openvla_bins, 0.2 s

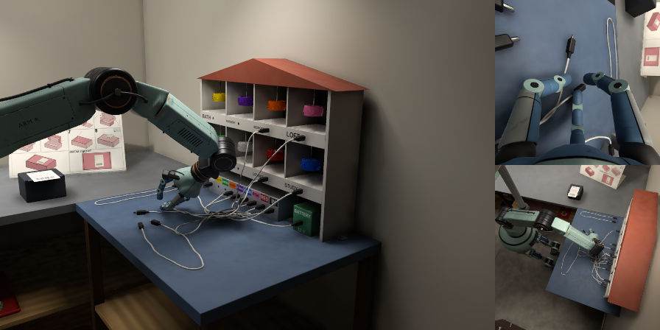R -244 109 1290, -70 55 45, 5 -59 80, 24, tips 0 -19 146, 17 9 147, -18 10 147. Base. Camera 454, 1 -97 -24

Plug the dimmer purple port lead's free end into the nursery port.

131 128 129 128 128 128 42 128 128 128 128 128 128 128 127 128 128 128 128
